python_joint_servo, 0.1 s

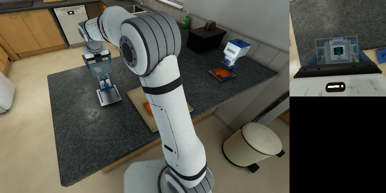R joints -31 26 83 -6 49 15, 629 327 1165, 37 13 -92, 33 -94 0, 104. Torso joints 539. Camera 2 142 1568, 66 -7 -74, -11 -99 0
arm.servo_j([-0.548, 0.448, 1.447, -0.106, 0.852, 0.268])
arm.gripper.move(0.104)
torso.move(0.539)

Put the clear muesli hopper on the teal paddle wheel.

arm.servo_j([-0.547, 0.456, 1.472, -0.109, 0.820, 0.272])
arm.gripper.move(0.101)
